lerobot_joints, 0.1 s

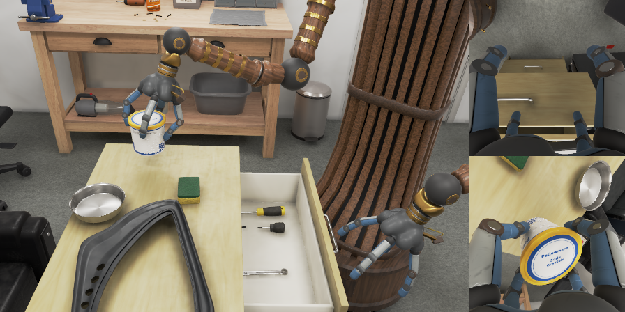R joints -12 27 41 95 -10 -92 24, 762 -449 346, 40 -8 -91, 50 -81 29, 103, tips 0 -59 179, 59 -1 179, -1 64 178, -62 -1 179. L joints 79 51 -122 97 51 -46 -60, 578 266 132, 28 -32 -91, 11 95 -30, 195, tips 0 110 179, 110 0 179, 0 -110 179, -110 0 179. Torso joints 417. Camera 1451 483 996, -64 -54 -55, -66 75 3
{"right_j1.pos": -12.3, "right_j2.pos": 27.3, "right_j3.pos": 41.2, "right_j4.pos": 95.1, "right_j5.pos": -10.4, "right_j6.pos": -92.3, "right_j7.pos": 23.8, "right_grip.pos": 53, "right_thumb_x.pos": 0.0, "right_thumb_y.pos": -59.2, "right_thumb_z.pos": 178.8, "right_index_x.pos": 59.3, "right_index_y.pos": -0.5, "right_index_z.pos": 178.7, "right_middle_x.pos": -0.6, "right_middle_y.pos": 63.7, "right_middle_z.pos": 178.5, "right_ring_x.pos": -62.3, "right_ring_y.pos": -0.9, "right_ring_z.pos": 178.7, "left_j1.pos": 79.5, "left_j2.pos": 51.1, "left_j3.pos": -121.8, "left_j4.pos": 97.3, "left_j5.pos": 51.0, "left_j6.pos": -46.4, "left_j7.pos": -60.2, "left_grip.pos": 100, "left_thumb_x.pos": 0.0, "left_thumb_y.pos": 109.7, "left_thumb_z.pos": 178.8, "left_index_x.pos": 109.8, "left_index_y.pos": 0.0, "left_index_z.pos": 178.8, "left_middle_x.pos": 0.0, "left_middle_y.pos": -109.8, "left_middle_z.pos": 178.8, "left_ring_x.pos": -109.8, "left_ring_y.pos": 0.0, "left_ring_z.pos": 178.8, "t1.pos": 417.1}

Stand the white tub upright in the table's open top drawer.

{"right_j1.pos": -16.1, "right_j2.pos": 23.7, "right_j3.pos": 40.7, "right_j4.pos": 99.9, "right_j5.pos": -6.4, "right_j6.pos": -95.2, "right_j7.pos": 21.5, "right_grip.pos": 45, "right_thumb_x.pos": 0.0, "right_thumb_y.pos": -49.0, "right_thumb_z.pos": 176.8, "right_index_x.pos": 44.8, "right_index_y.pos": 0.1, "right_index_z.pos": 176.1, "right_middle_x.pos": 0.6, "right_middle_y.pos": 50.9, "right_middle_z.pos": 176.5, "right_ring_x.pos": -46.5, "right_ring_y.pos": 0.2, "right_ring_z.pos": 175.8, "left_j1.pos": 79.5, "left_j2.pos": 51.1, "left_j3.pos": -121.8, "left_j4.pos": 97.3, "left_j5.pos": 50.9, "left_j6.pos": -46.4, "left_j7.pos": -60.2, "left_grip.pos": 100, "left_thumb_x.pos": 0.0, "left_thumb_y.pos": 109.8, "left_thumb_z.pos": 178.8, "left_index_x.pos": 109.8, "left_index_y.pos": 0.0, "left_index_z.pos": 178.8, "left_middle_x.pos": 0.0, "left_middle_y.pos": -109.8, "left_middle_z.pos": 178.8, "left_ring_x.pos": -109.8, "left_ring_y.pos": 0.0, "left_ring_z.pos": 178.8, "t1.pos": 417.1}
